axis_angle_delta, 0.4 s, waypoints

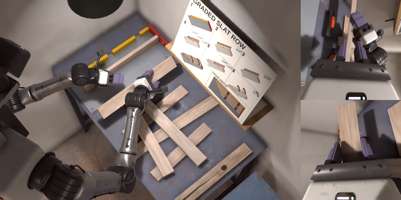R 657 -172 149, 90 12 -42, -25 -66 -71, 52. L 565 -65 197, 56 -69 -45, -25 -67 70, 24. Camera -71 -662 1800, 35 24 -91, 52 -85 -3

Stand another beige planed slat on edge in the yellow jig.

right position: 0.1 0.2 0.2; rotation: 0.22 0.28 0.93 0.5; gripper: 4.2
left position: 0.1 0.2 0.0; rotation: -0.05 0.06 1.00 0.5
